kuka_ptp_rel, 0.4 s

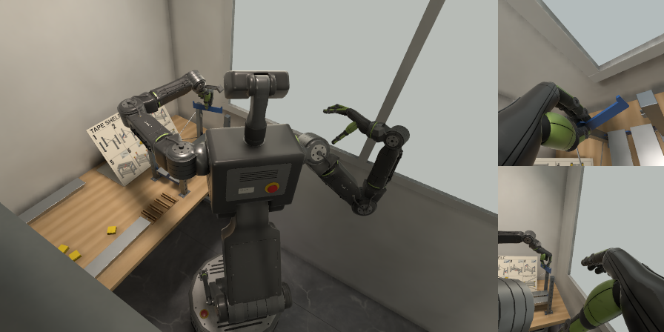R joints 156 139 -63 135 144 -95 26, 121 -319 1246, 40 65 -65, 82 7 58, 96, tips 15 -12 123, 21 106 124, 4 106 125, -13 107 122, -28 104 102. L joints 90 33 -83 94 65 -65 38, 577 73 1067, 7 0 -100, -89 45 -6, 0, tips 15 -39 124, 24 -52 125, 7 -52 125, -10 -43 56, -22 -42 51. Torso joints 460. Base. Camera -661 221 1863, 69 -22 -69, -23 -97 8

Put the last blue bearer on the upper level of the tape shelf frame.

R: PTP_REL {A1 -0.35, A2 -0.76, A3 0.49, A4 -0.10, A5 0.15, A6 0.40, A7 0.59}
L: PTP_REL {A1 -1.93, A2 -4.76, A3 -2.89, A4 -4.49, A5 -4.28, A6 2.72, A7 3.95}
L: GRIP(0.3)
SET_torso({t1 -3.4})
